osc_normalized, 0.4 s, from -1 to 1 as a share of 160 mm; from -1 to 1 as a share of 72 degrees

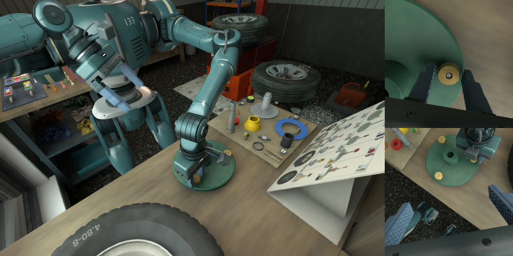R 328 -50 291, 33 43 -84, 78 -63 -1, 110. L 501 16 42, 0 0 -100, 24 -97 0, 39. Base. Camera 767 -158 526, -63 41 -66, 59 80 -6

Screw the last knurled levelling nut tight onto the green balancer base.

[0.000, 0.000, 0.000, 0.000, 0.000, 0.000, -1.00, -0.004, 0.004, 0.000, 0.000, 0.000, 0.631, 0.29, 0.000, 0.000, 0.000]
